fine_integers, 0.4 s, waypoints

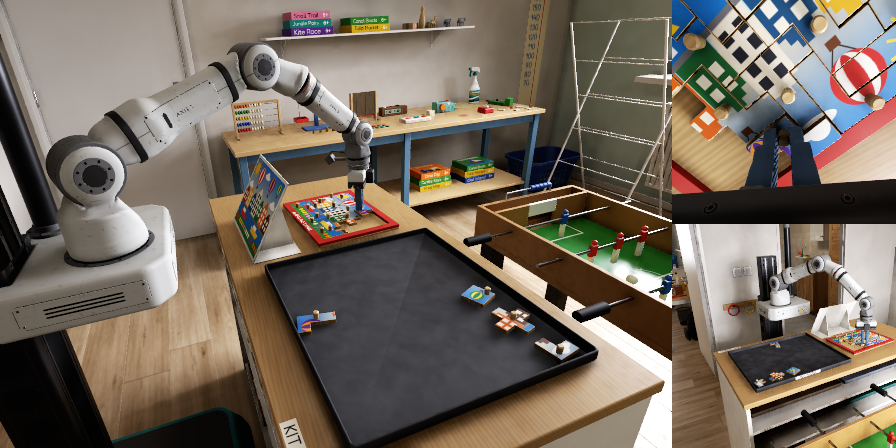R 704 232 39, 0 -1 -100, 55 84 0, 10. Base. Camera 235 -860 536, 30 85 -42, 93 -36 -5
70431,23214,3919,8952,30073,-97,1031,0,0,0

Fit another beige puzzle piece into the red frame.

70473,23274,3389,8945,30066,-86,20,-3,0,0
